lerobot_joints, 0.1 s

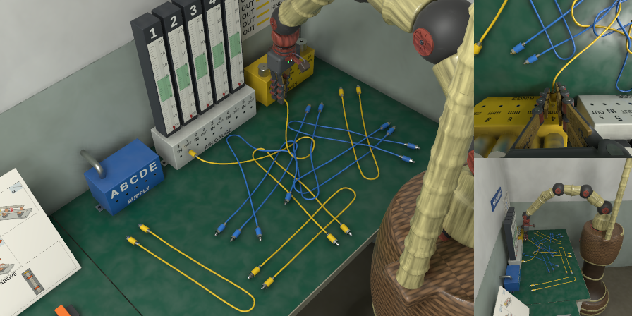R joints -6 55 24 59 2 38 -19, 771 91 58, 7 3 -100, -40 92 0, 12. Torso joints 334. Base. Camera -404 604 1186, 64 -19 -74, -35 -93 -6
{"j1.pos": -6.5, "j2.pos": 54.6, "j3.pos": 24.4, "j4.pos": 58.7, "j5.pos": 2.0, "j6.pos": 37.6, "j7.pos": -18.9, "grip.pos": 9, "t1.pos": 333.9, "forward.pos": 0.0, "left.pos": 0.0, "turn_left.pos": 0.0}

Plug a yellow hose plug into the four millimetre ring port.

{"j1.pos": -6.8, "j2.pos": 55.8, "j3.pos": 23.5, "j4.pos": 57.0, "j5.pos": 2.1, "j6.pos": 38.1, "j7.pos": -18.7, "grip.pos": 0, "t1.pos": 333.8, "forward.pos": 0.0, "left.pos": 0.0, "turn_left.pos": 0.0}
